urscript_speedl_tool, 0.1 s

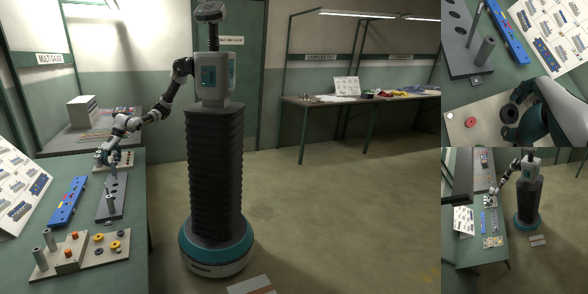R -573 516 1068, 0 100 0, -56 0 -83, 49, tips 15 15 124, 24 78 125, 7 79 125, -10 40 66, -22 39 59. Base. Camera 555, 0 38 93, 100 0 0

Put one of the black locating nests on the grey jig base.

speedl(in_tool([-0.005, 0.002, 0.006, 0.00, 0.00, 0.00]), a=5)
rq_move(125)
set_thumb([0.000, 0.000, 0.000])
set_index([0.000, 0.000, 0.000])
set_middle([0.000, 0.000, 0.000])
set_ring([0.000, 0.000, 0.000])
set_little([0.000, 0.000, 0.000])
set_base([0.000, 0.000, 0.00])
